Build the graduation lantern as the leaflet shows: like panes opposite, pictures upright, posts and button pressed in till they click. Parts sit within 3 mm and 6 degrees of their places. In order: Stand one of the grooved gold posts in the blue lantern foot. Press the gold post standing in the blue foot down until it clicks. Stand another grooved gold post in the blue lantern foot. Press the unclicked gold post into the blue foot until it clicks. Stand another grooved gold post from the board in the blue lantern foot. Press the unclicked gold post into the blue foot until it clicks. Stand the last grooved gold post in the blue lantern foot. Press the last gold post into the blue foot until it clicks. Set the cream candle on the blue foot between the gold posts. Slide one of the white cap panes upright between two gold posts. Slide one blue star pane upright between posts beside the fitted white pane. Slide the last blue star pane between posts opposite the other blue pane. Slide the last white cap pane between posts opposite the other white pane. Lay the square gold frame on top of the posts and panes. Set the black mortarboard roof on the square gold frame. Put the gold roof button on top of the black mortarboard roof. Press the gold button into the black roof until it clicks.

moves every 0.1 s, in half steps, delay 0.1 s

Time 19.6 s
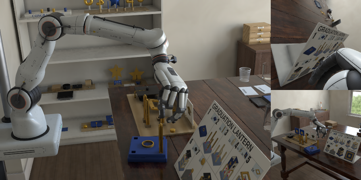C521 R524638548473594477566500425028t522542677i534591678m509592678r486557594l470555585e415561600

R497498503t499500500
R497498513
R496498527500498497500t500497500i500503500m500502500
R493498549501494489500t500497500m500503500
R490498567504492479500
R487498577504490473500
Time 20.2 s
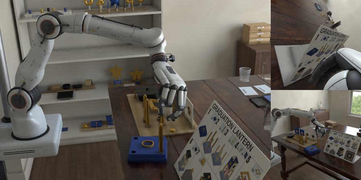C521 R524638556480595477568497427033t521539677i534594678m509594678r486557594l470555585e408557604

R487498580506488472500
R489500586507488477500
R491502594506488482500
R492502602504488492500
R495500602503488500500
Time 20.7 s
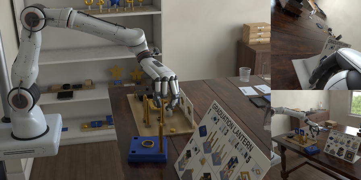C521 R523639580503598480574484434034t521539677i534594678m509594678r486557594l470555585e394552608

R496500601503488503500
R495502599501490504500
R497502592496494514500
R502502588492496525500
R502504583489498527500
